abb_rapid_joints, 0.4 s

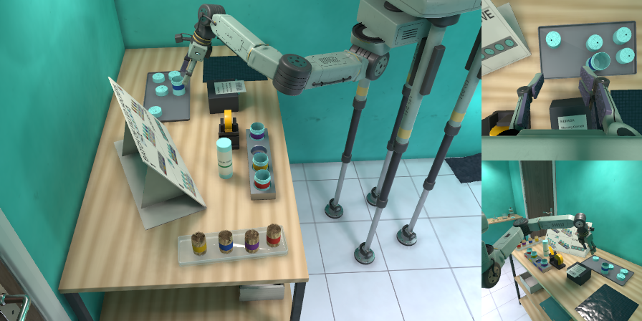R joints -23 103 81 95 96 83 -54, 789 -267 157, 40 -14 -91, -34 -94 0, 64. Torso joints 617. Base. Camera 1075 1052 1031, -25 -67 -70, -93 36 -2
MoveAbsJ [-22.5,103.3,81.0,94.8,96.3,82.8,-54.2], vmax, fine, tool0;
g_MoveTo 63.7;
Set_torso [617.4];
Set_base [0.0,0.0,0.0];

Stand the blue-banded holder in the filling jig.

MoveAbsJ [-9.0,101.5,84.9,83.3,98.3,79.6,-49.5], vmax, fine, tool0;
Set_base [-0.1,0.0,0.0];
